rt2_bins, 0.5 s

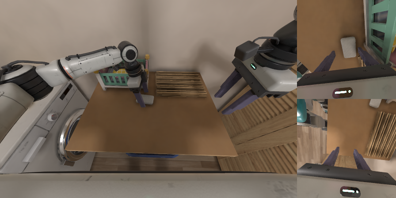R 351 -265 180, 5 0 -100, 100 -3 5, 60. L 492 22 34, -4 -21 -98, 99 -15 0, 95. Base. Head 0 52. Camera 145 0 465, 62 0 -79, 0 -100 0

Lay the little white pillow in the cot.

0 128 128 128 128 128 128 136 128 128 122 128 128 128 65 128 128 128 128 128
